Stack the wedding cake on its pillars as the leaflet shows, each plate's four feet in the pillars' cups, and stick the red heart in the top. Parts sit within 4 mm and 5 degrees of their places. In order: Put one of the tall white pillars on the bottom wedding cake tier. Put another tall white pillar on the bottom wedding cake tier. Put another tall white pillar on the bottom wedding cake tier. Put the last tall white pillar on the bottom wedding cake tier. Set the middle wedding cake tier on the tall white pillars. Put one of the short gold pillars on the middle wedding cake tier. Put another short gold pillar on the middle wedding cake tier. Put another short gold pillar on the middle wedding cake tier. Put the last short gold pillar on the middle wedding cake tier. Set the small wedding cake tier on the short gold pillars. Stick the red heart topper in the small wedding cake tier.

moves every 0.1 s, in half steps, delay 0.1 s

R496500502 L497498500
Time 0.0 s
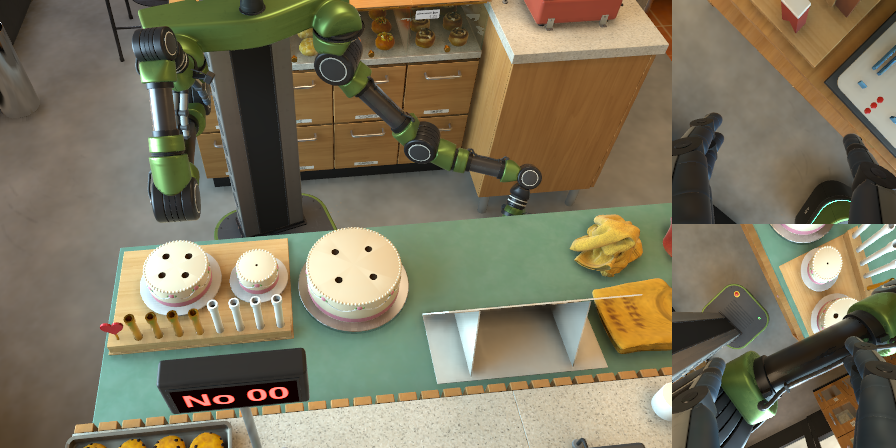C551 R409748536508599486475489404126t500425646i512574647m488574647e404762480 L640897555515598491430504429126t500575645i512426647m488426647e562827596

B496496500
B487487500
L496494502 B476477500
B469469500
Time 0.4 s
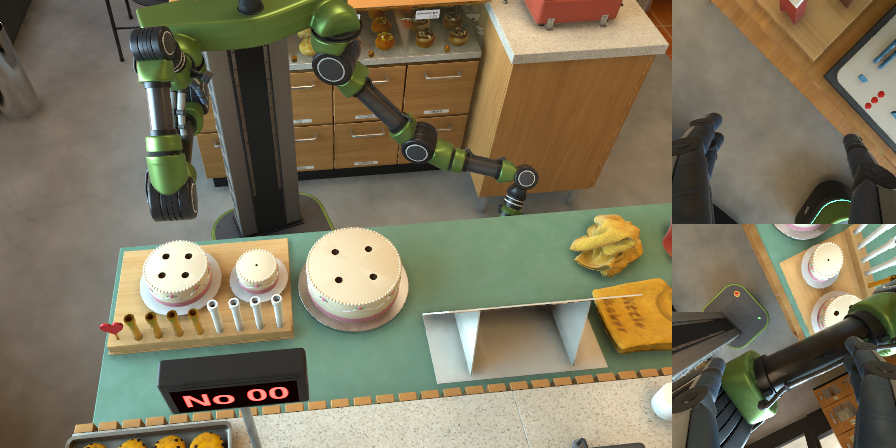C551 R403748539507599487475489404126t500425646i512574647m488574647e396761483 L634898558515598491430504429126t500575645i512426647m488426647e555827599

B466467500
B470470500
B478479499
B490491500
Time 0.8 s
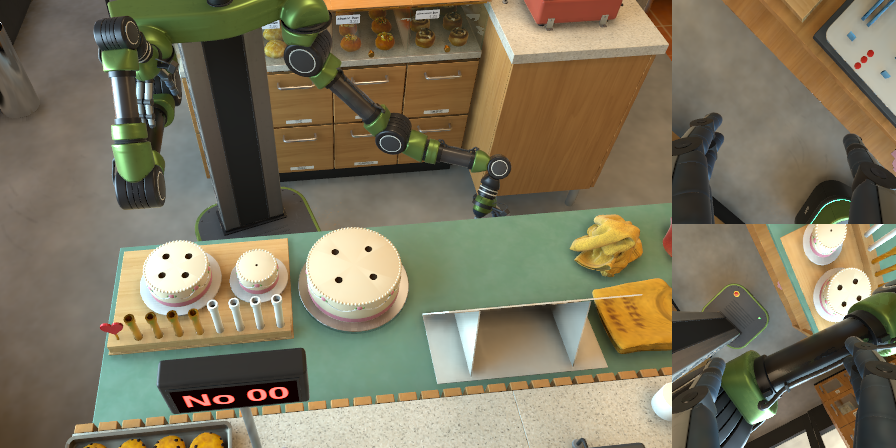C551 R384748547508599486475488404126t500425646i512574647m488574647e382762489 L617896566516598490430504429126t500575645i512426647m488426647e541827605

hold
hold
hold
hold
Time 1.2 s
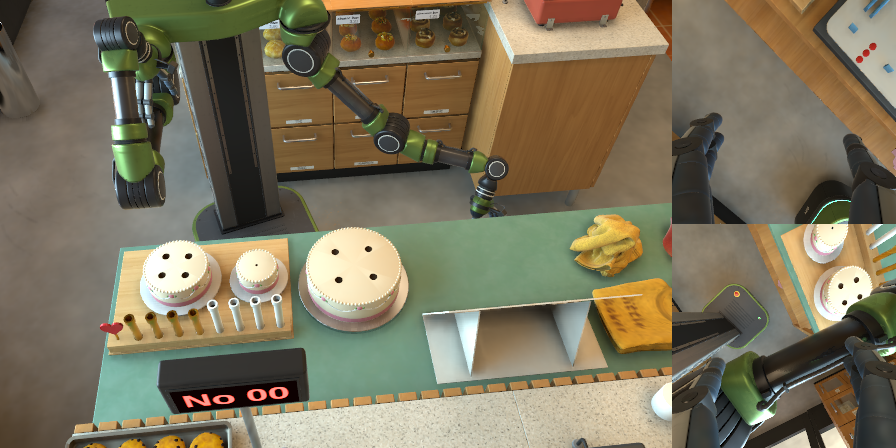C551 R386748547508599486475489404126t500425646i512574647m488574647e380762491 L617898566515598491430504429126t500575645i512426647m488426647e539826607

hold
hold
hold
hold
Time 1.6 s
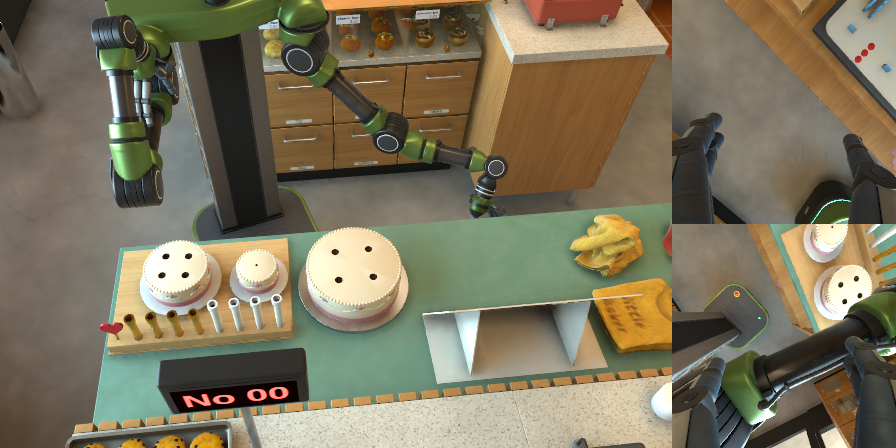C551 R384748547508599486475488404126t500425646i512574647m488574647e380762491 L616897566515598491430504429126t500575645i512426647m488426647e538827607

hold
hold
hold
R497496500 L497494500
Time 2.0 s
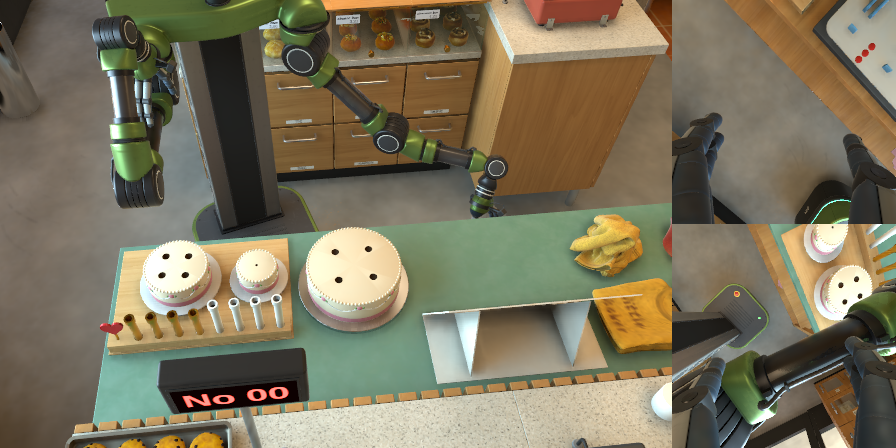C551 R385748547508599486475489404126t500425646i512574647m488574647e380762491 L617897566515598491430504429126t500575645i512426647m488426647e539826607

R497490500e503494500 L497488500e501488498
R497482500e503486500 L499480502e501478498
R496472502e502476501 L499470502e503468500
R496464502e503468500 L499462502e503460500
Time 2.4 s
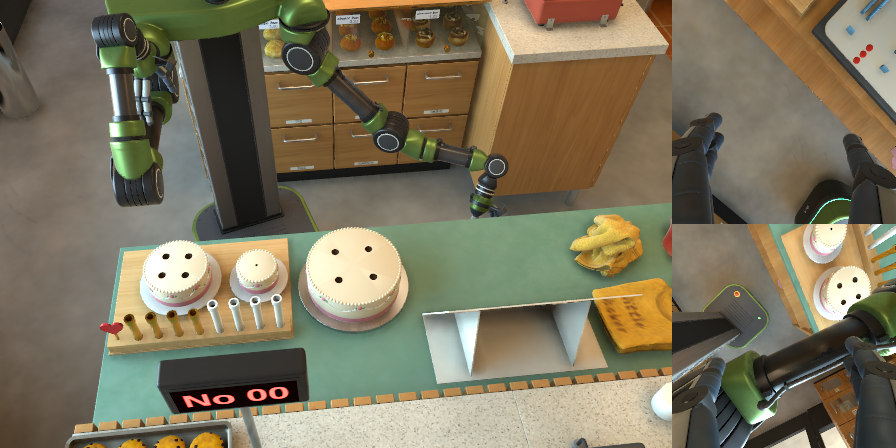C551 R385746547508599486475489404126t500425646i512574647m488574647e380760491 L617895566515598491430504429126t500575645i512426647m488426647e538825607

R496456502e503460500 L497452500e501452498
R496448502e503452500 L497444500e501446498
R496440502e503444500 L497438500e501444498
R496432502e503436500 L497430500e500446500
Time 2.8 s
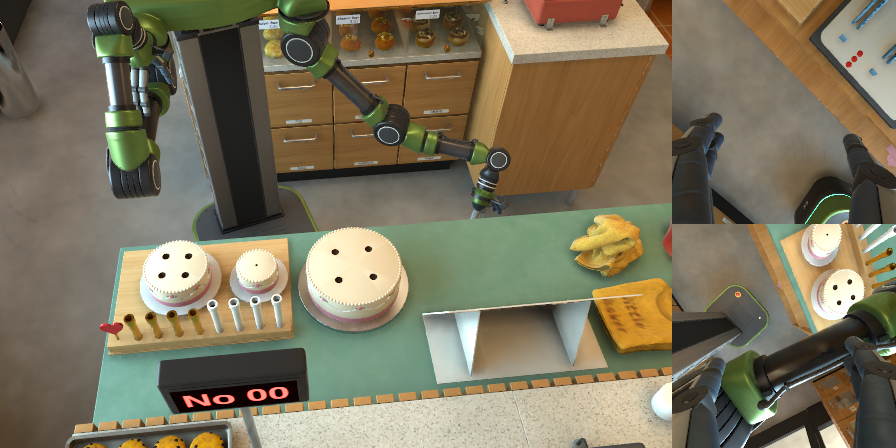C551 R385738547508599486475489404126t500425646i512574647m488574647e380753491 L617887566515598491430504429126t500575645i512426647m488426647e538818607

R497434500e503438500 L499432502e500446500
R497440500e503446500 L499438502e501446498
R497446500e503450500 L497444500e501446498
R496448502e503452500 L497444500e501446498
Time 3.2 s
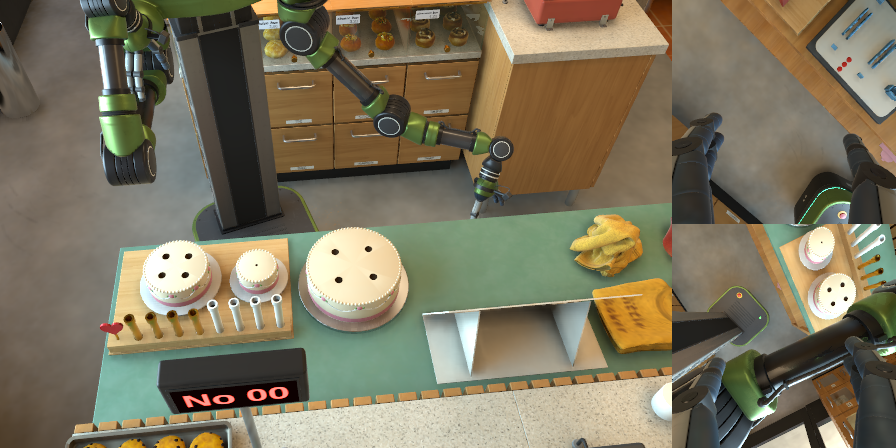C551 R385727547508599486475489404126t500425646i512574647m488574647e380742491 L617877566515598491430504429126t500575645i512426647m488426647e538809607

R496450502e503454500 L497448500e501444498
R496450502e503452500 L499446502e503444500
R496446502e503450500 L499444502e501444498
R498446503e504452501 L499444502e501444498
